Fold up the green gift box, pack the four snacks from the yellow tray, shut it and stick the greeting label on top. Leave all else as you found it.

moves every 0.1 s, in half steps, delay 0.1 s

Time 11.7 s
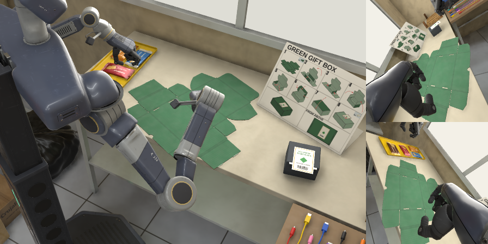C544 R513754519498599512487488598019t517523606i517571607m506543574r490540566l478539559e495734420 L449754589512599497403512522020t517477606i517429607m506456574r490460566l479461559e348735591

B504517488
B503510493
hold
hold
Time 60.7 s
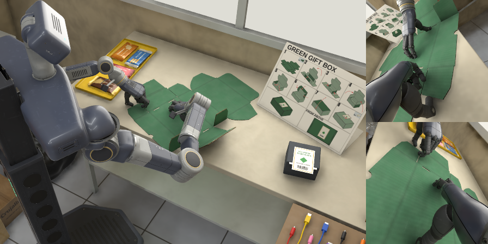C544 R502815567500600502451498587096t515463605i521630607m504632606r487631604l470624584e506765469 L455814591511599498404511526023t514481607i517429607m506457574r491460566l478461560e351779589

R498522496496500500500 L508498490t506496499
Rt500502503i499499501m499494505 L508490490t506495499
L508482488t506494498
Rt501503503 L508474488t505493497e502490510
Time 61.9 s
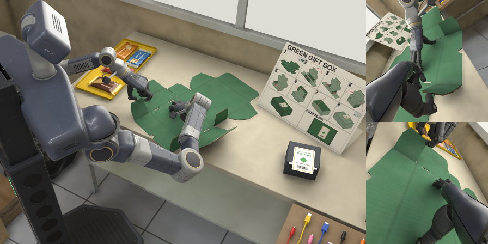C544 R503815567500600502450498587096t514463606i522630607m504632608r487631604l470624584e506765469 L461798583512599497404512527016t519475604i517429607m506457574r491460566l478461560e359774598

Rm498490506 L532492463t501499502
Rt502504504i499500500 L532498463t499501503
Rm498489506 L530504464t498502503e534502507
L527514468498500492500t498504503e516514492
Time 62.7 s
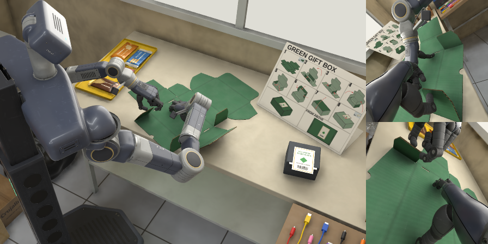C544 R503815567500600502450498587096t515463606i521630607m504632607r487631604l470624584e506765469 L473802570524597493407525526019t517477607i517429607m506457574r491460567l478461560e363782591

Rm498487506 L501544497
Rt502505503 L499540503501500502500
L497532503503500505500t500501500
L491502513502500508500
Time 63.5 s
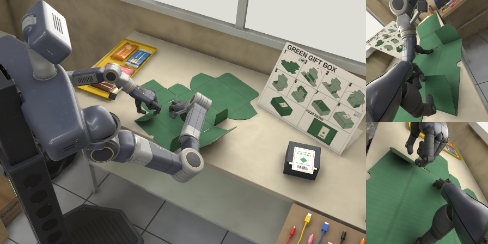C544 R502815567500600503450498587096t515463605i521630607m504631607r487631604l470624584e506765469 L468804575520598495406521526020t517478607i517429607m506457574r491460567l478461560e359778594

L477448565502500510500
Rm499485508 L497454576501500506500
L520464581501502506500
L540482583e541460541
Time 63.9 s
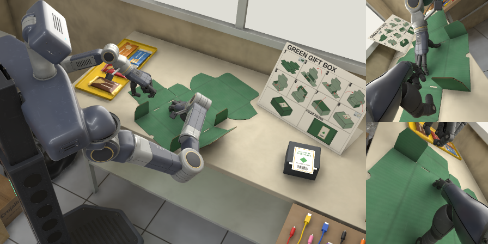C544 R502815567500600503450498587096t515463605i521630607m504631607r487631604l470624584e506765469 L465793591513599497404513526019t517477606i517429607m506457574r491460567l478461560e362769603

L558496579e553468535
L569502578e563474528
Rt501506504m498484508 L571504578e567476522
L569506578e569476517
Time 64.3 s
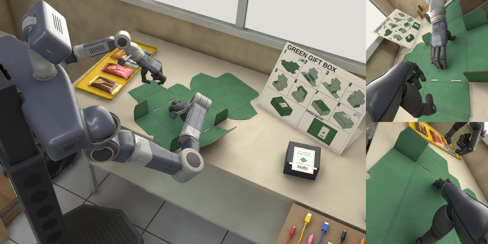C544 R503815567500600503450498587096t515463605i521630607m504631607r487631604l470624584e506765469 L477792608511599496404512527019t517477606i517429607m506457574r491460567l478461560e375762610

L568508577e572476513
L563524570e571482505
L554548561e566494494
Rt502506505m499483509 L540572543502498499500e552512485
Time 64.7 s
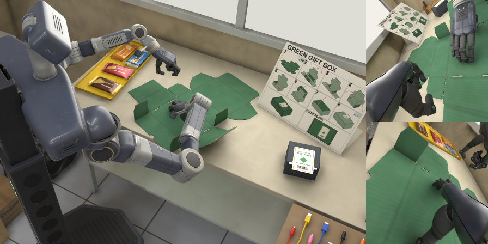C544 R502815567500600503450497587096t515463605i521630607m504631607r487631604l470624584e506765469 L491796625511599496404512527019t517477606i517429607m506457574r491460567l478461560e391758612

L522590525e537526479
L509576511e520526482
L502546504e508516490
L500526500
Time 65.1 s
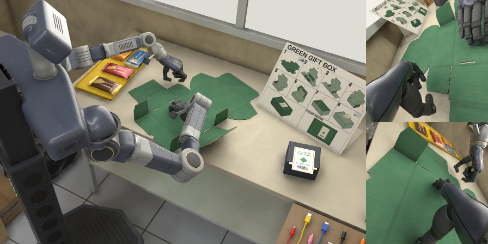C544 R502815567500600503450497587096t515463605i522630607m504631608r487631604l470624584e506765469 L496811630512599496404512526019t517477606i517429607m506457574r491460567l478461560e396762608

L499522498
L500514500
Rm498482508 L500506500
hold
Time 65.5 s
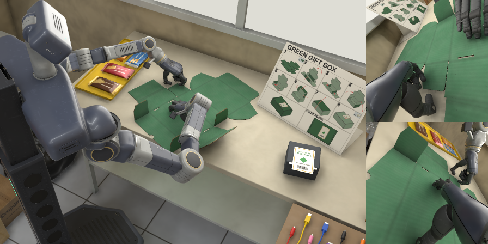C544 R502815567500600503450497587096t515463605i522630607m504631608r487631604l470624584e506765469 L496814630512599497404512526019t517477606i517429607m506457574r491460567l478461560e397763608

Rm499482508 Lt500501501
hold
L504504494
L509504485500498500500
L512504479t500501501
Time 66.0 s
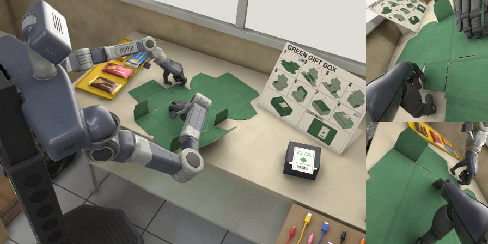C544 R502815567499600503450497587096t515463605i522630607m504631608r487631604l470624584e506765469 L497814628512599497404512526019t516477606i517429607m506457574r491460567l478461560e397763608

Rm499482508 L511504482
L510506484
R499524494 L510506484t502500501
Rm499482508 L510506484t503499501
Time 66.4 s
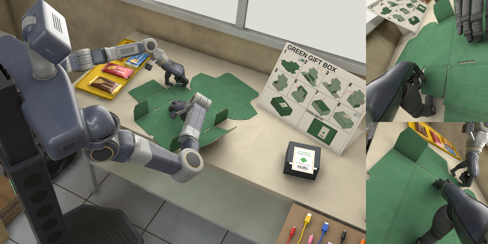C544 R502815568500600503450497587096t515463605i522630607m504630608r487631604l470624584e506765469 L498814627512599498404512525021t514479607i517429607m506457574r491460567l478461560e397764607

hold
L508502488t504498500
L506498489t505497500
Rt501507505 L506490489t505496499
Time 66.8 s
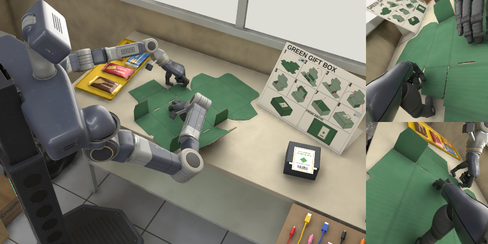C544 R502815568499600503450497587096t516463605i522630607m504630608r487631604l470624584e506765469 L499814627511599498404512525022t514480608i517429607m506457574r491460567l478461560e398763607

Rt500507505 L505482487t506495499
Rm499484508 L507474486t506494498
L508468483
L512464479t507493497e502482510
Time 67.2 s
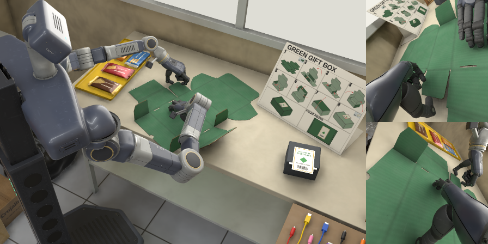C544 R502815568499600503450497587096t515463605i522630607m504630608r487631604l470624584e506765469 L499809626512599498404512525022t514480608i517429607m506457574r491460567l478461560e397762608

L517464475
Rt500507505m500484508 L521464468t507493498
L524468465t507494499
Rm500485507 L526476462
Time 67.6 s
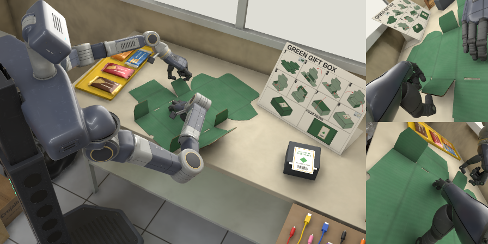C544 R502815567499600503451497587096t515463605i522630607m504630608r487631604l470624584e506765469 L502800622512599497404512525018t517476604i517429607m506457574r491460567l478461560e399758610

L528482461t505496500
Rt500507505 L528490461t503499501
L528494461t501501502
L528500461t500503503e520494495
